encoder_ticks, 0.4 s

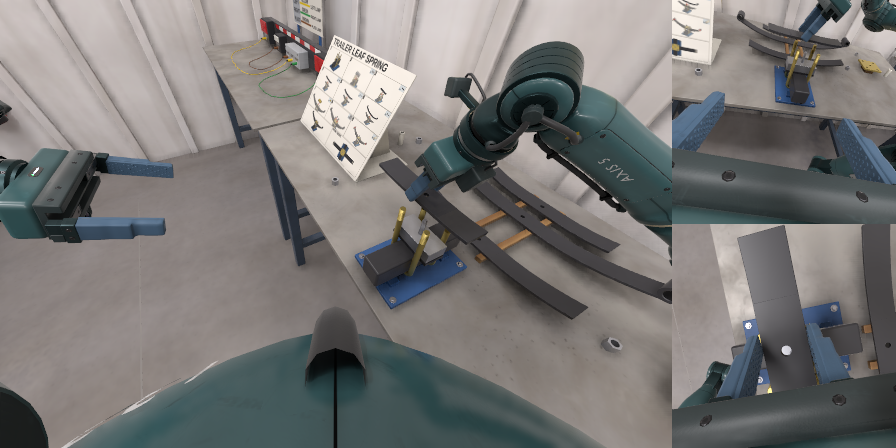R joints 65 46 -50 123 -110 98 37, 448 -153 196, 37 21 -91, 47 -88 -1, 44. L joints 6 43 25 126 -69 85 -33, 362 230 258, 30 -89 -34, -94 -33 4, 110. Torso joints 407. Base. Head 0 48. Camera 108 0 483, 67 0 -74, 0 -100 0
2790,2569,1481,3446,801,3157,2472,44,2114,2533,2338,3485,1264,3020,1674,110,407,0,0,2048,2047,2595

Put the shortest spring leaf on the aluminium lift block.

2757,2602,1483,3492,788,3141,2493,34,2113,2532,2338,3485,1264,3020,1673,110,407,0,0,2048,2047,2593
